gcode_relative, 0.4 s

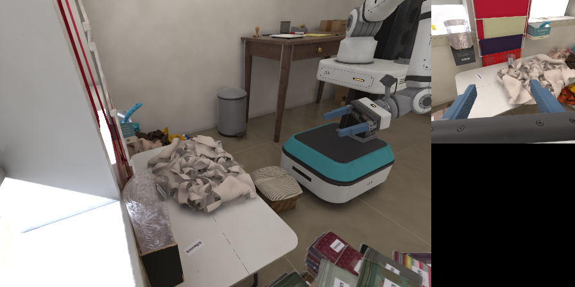R 540 298 324, 86 -41 -29, -40 -91 10, 84. Camera 1116 665 611, -38 -78 -50, -89 46 -3

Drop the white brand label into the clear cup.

G91 G1 X90.3 Y-13.2 Z12.7 A2.0 B3.5 C6.8 S72.5
